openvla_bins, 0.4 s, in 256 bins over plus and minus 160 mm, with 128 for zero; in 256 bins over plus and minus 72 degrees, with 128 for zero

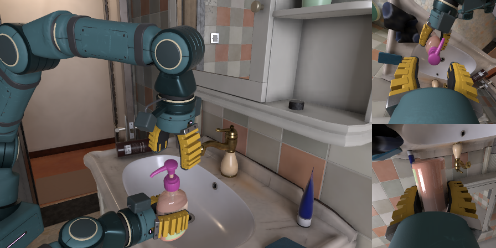R -30 189 553, 75 -6 66, -66 -23 72, 48. L -24 57 492, -6 88 46, -76 -34 55, 55. Camera 481, 0 -95 -31

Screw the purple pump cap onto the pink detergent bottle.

128 128 128 128 128 128 113 126 133 126 135 128 123 144
